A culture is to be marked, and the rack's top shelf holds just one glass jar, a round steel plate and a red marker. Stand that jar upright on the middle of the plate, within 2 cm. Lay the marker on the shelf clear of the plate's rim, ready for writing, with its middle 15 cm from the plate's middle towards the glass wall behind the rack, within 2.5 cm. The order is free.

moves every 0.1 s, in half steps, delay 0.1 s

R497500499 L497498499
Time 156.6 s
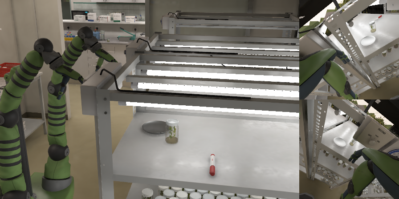C521 R415629600500600500598500481118t515472641i523610644m506610644e338652601 L444629676500600500402500519118t515527641i523390644m506390644e370651703

Ri499500500m500498500
Ri497500500m499475497
Ri495500500m498441479
R498498501i493500500m500431451 L498500501
Rm502452448
Rm502480460
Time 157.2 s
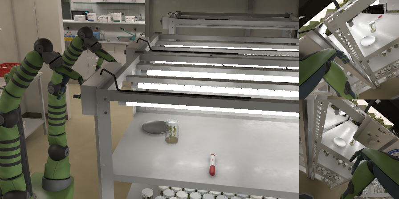C521 R415629600500600500598500481089t515472641i517610644m505543610e338652601 L444629676500600500402500519118t515527641i523390644m506390644e370651703

hold
Rm500499492
hold
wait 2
R499500498e492496501 Le494494507
Re486492502
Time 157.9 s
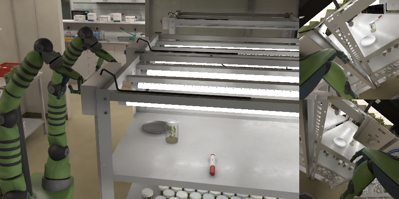C521 R415629600500600500598500481085t515472641i515610644m506534581e339652601 L444629676500600500402500519118t515527641i523390644m506390644e370651703

Le486486519
Le486486523
Re476486504 Le487484527
Re476484504 Le486482530
R498500501e474482504 L499500498e487482531
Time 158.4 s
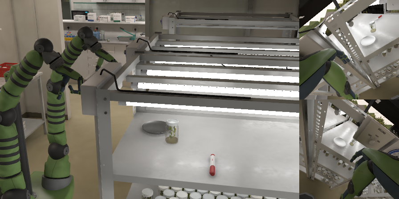C521 R415629600500600500598500481085t515472641i515610644m506534581e335650601 L444629676500600500402500519118t515527641i523390644m506390644e368649706

Re472480505 Le489480535
Re472480505 Le489480535
Re472478505 Le489478537
Re474478504 Le490480534
Re474480504 Le489480531
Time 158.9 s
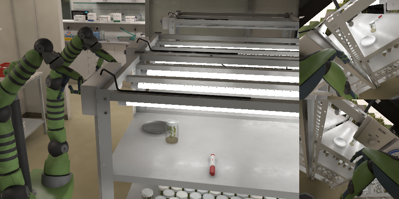C521 R415629600500600500598500481085t515472641i515610644m506534581e330646602 L444629676500600500402500519118t515527641i523390644m506390644e365645713

Re476480504 Le478478509
Re478482505 Le466476490
Re480482504 Le458476476
Le461478473
Le466480475
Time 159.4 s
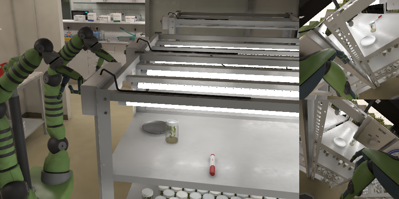C521 R415629600500600500598500481085t515472641i515610644m506534581e325642603 L444630676500600500402500519118t515527641i523390644m506390644e361640715

L497498499
Le480488484
hold
hold
hold
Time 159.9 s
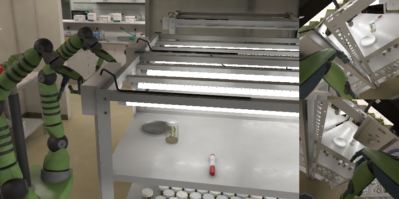C521 R415629600500600500598500481085t515472641i515610644m506534581e323640603 L444629676500600500402500519118t515527641i523390644m506390644e356637711

hold
L500498500
R497498499
R497496497
R493496494
R492496490
R488494488501500497500
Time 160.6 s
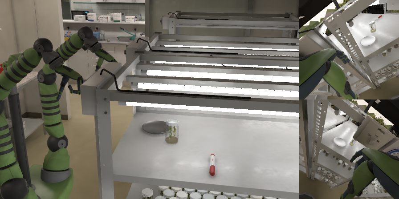C521 R415629600500600500598500481085t515472641i515610644m506534581e323640603 L444629676500600500402500519118t515527641i523390644m506390644e355637711

R488494486e483498485
R484492483500500496500e479498481
R481492480500500496500e479498476
R478492474e479500476
R477490471503500497500e478502474
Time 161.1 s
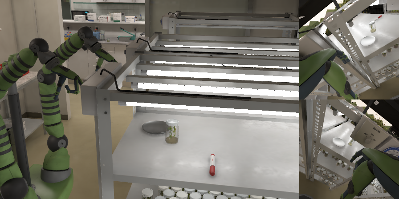C521 R412628597502600500598498481085t515472641i515610644m506534581e320639600 L444629676500600500402500519118t515527641i523390644m506390644e355637711

R478490468503500497500e479500470
R477490466503500497500e477502466
R478492462502500495500e476502462
R478494457e477504460
R478496457503500497500e475504456
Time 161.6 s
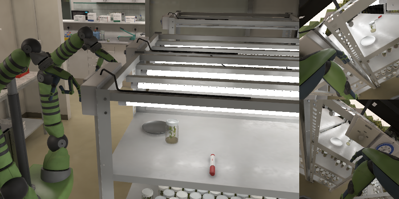C521 R408626590505600502598495481085t515472641i515610644m506534581e315640594 L444629676500600500402500519118t515527641i523390644m506390644e355637711

R481498454503500497500e478504453
R482500451e479504450
R486504450503500497500e482506447
R489506448504498498500e486506445
R494510448e489506442
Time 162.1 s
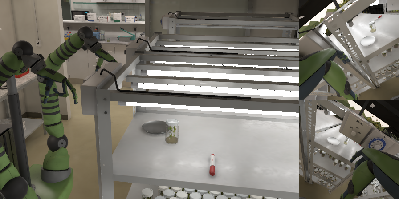C521 R405626581508600504598493481085t515472641i515610644m506534581e311641585 L444629676500600500402500519118t515527641i523390644m506390644e355637711

R497512447e493506442
R503514449503498501500e495506441
R507518449e499506440
R512522452501496502500e503506440
R518526456499496503500e508506440
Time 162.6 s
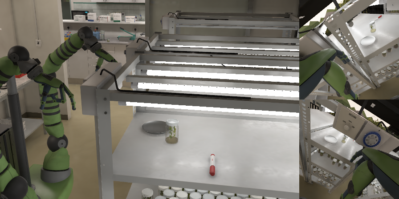C521 R405629570507600506598494482085t515472641i515610644m506534581e309642574 L444629676500600500402500519118t515527641i523390644m506390644e355637711

R524528460500496504500e512506441
R530530462498496505500e519506442
R534532466496496506500e523506445
R538534471496494506500e526506448
R541536479494494507500e529504451
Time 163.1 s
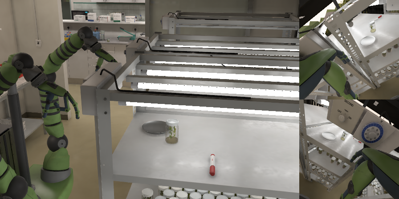C521 R410635562504600506599497485085t515472641i515610644m506534581e312643562 L444629675500600500402500519118t515527641i523390644m506390644e355637711

R543538484494494507500e533504454
R546538490492494506500e535504459
R548538495490494506500e537502465
R550538501488492507500e540500470
R551538507488492507500e543500473
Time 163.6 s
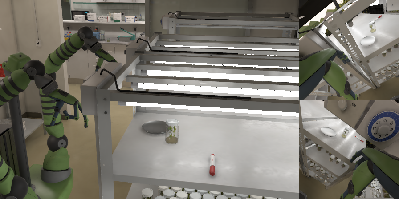C521 R419642559500600501599501490085t515472641i515610644m506534581e318644553 L444629675500600500402500519118t515527641i523390644m506390644e355637711

R550538512485492506500e543500478
R548536517485492506500e542500482
R548534521484492504500e543498489
R546534526483492505500e543496493
R545532529482492503500e540496498
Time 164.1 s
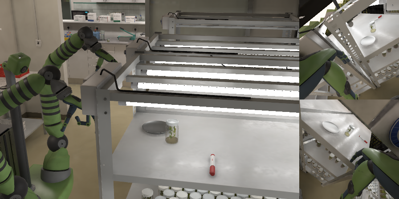C521 R429650561495599491600504495085t515472641i515610644m506534581e327644549 L444629675500600500402500519118t515527641i523390644m506390644e355637711

R542528534482492503500e539494501
R539526536481492501500e537494506
R536524539481492501500e536492509
R533522538479492502500e533494512
R530518540480492500500e532492515
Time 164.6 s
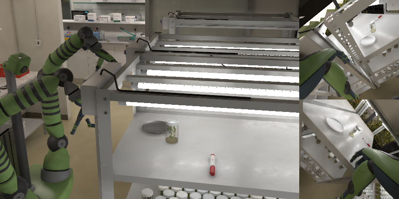C521 R437655567494597478600506500085t515472641i515610644m506534581e335643549 L444629675500600500402500519118t515527641i523390644m506390644e355637711

R528516540480492500500e528492516
R523514540480492498500
R521512541480492498500
R518508538481492497500
R516506539481494497500
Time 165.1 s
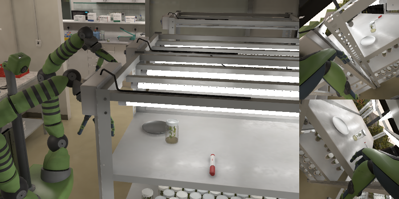C521 R443658574496593465600506504085t515472641i515610644m506534581e340641553 L444629676500600500402500519118t515527641i523390644m506390644e355637711

R513504536483494496500
R512504534483494496500
R509502533486494497500
R509500531486494497500
R506500530488496496500
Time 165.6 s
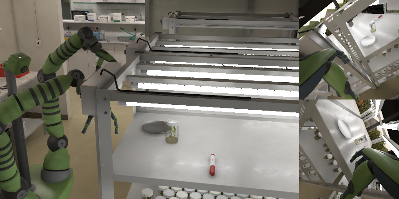C521 R446659580500589454600504508085t515472641i515610644m506534581e343640557 L444629676500600500402500519118t515527641i523390644m506390644e355637711

R504500526488496496500
R502498525490496496500e501496517
R502498521490496496500
R501496519491496495500
R499496518492496497500
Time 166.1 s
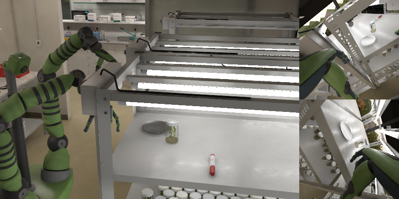C521 R447659584503585448599503510085t515472641i515610644m506534581e345639560 L444629676500600500402500519118t515527641i523390644m506390644e355637711

R499496513495498498500
R499498509495498498500
hold
hold
hold
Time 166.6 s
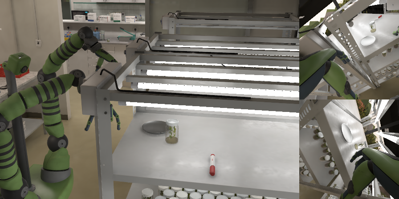C521 R447659586505583444599501512085t515472641i515610644m506534581e345639561 L444629676500600500402500519118t515527641i523390644m506390644e355637711

hold
hold
R496498502
hold
hold
R496498500
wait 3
R522502484492496497500t500502501i500498500
R548508465485492491500t500507502i500493500
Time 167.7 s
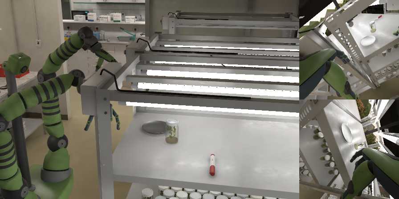C521 R447659586506583444599501512085t515472641i515610644m506534581e344639561 L444629676500600500402500519118t515527641i523390644m506390644e355637711

R576512444477486486500t500511502i500488500
R593516431473482483500t500511502i500488500
R601516421470480480500t500508503i500488500
R604516417470478480500t500510500i500489500
R607512419472478479500i500495500
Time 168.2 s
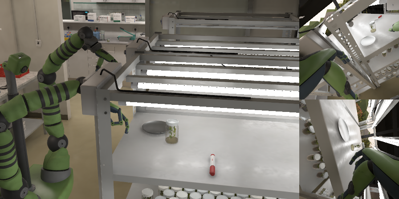C521 R462660576517574434598495520065t515485644i515596644m506534581e346639561 L444629676500600500402500519118t515527641i523390644m506390644e355637711

R609512418474478480500t500504498i500495500
R611510419476480480500t500499499i500498500e527498523
R612508421479480481500
R615502424482482484500t500504498
R616500425483482485500
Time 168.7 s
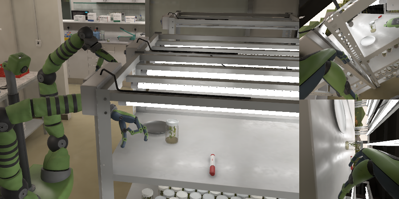C521 R485662560535558427593488535056t515489644i515588644m506534581e351639564 L444629675500600500402500519118t515527641i523390644m506390644e355637711

R621500428486484488500t500503500
R623498431489484489500t500502501i500496500m500500499
R626498432490484491500t500505502i500492500m500500497
R627498436491482493500t500501500i500501500m501500500
R628498438491482493500i500503500m500500501
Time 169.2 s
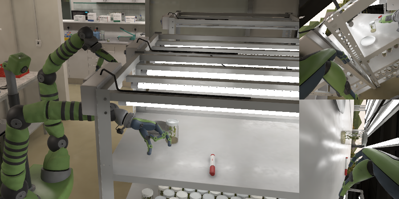C521 R510662546547548426587485546050t515494644i515584644m506534580e367640572 L444629676500600500402500519118t515527641i523390644m506390644e355637711

R629498442491484493500
R628500444492484492500
R626502448492484492500
R616504450492486492500
R602504453493488494500
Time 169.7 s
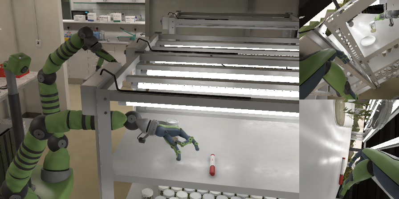C521 R537662535557542429581485556051t515495644i515587644m506534581e391651567 L444629676500600500402500519118t515527641i523390644m506390644e355637711

R585504460495490493500
R567504468496492495500
R541502479
R520500490
R506498498499498498500
